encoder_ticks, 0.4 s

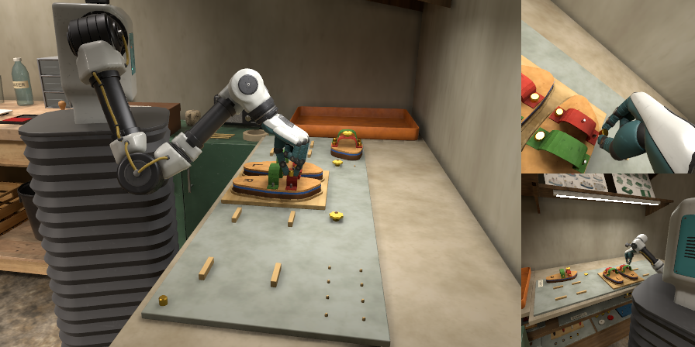R joints 13 22 122 8 -99 26, 454 -339 100, -1 0 -100, 94 -34 -1, 1, tips 16 35 124, 16 57 126, 6 45 63, -10 42 56, -22 42 51. Torso joints 349. Base. Camera 227 -1283 429, 15 93 -33, 99 -16 -1
2195,2299,3441,2142,926,2348,1,16,35,124,16,57,126,6,45,63,-10,42,56,-22,42,51,349,0,0,2048

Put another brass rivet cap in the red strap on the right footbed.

2161,2286,3420,2126,985,2349,0,17,48,120,19,42,120,6,45,64,-10,42,57,-21,41,51,349,0,0,2048
